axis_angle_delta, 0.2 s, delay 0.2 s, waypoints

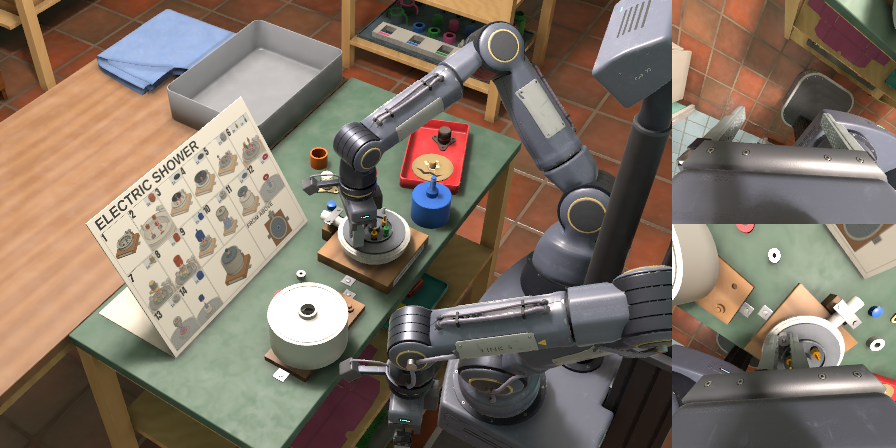R 423 41 87, 0 0 -100, 72 -69 0, 16. L 129 370 113, 0 0 -100, 42 -91 0, 110. Base. Camera -177 1031 1277, 39 -59 -71, -84 -55 0

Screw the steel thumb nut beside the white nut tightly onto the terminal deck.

right position: 0.0 0.1 0.1; rotation: 0.00 0.00 -1.00 57.2; gripper: 0.0
left position: 0.0 0.0 0.0
base: 0.0 0.0 0.0
